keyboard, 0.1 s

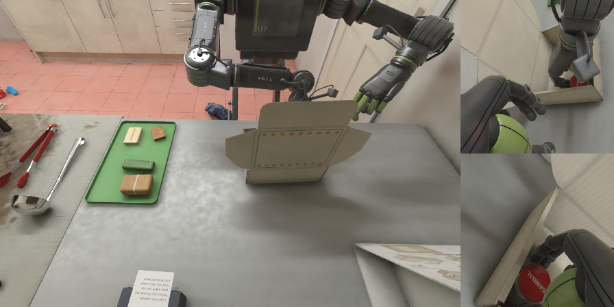R 228 568 478, 0 100 6, 7 6 -100, 53, tips 15 13 125, 24 80 125, 7 81 126, -10 40 61, -22 41 55. L 375 414 495, -1 100 -3, 83 3 56, 36, tips 15 -21 125, 24 -72 125, 6 -72 125, -10 -40 66, -21 -39 59. Base. Camera 588, 0 77 63, 100 -1 0

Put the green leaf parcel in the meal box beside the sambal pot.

R> ring 0 0 1 L> x1
